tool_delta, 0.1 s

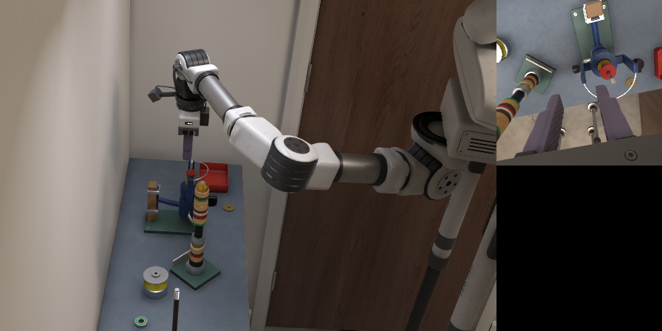R -50 920 1390, 0 100 -1, -3 1 100, 36. Camera 1189, 6 56 82, 99 -10 0

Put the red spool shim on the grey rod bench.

R490538510500500500500
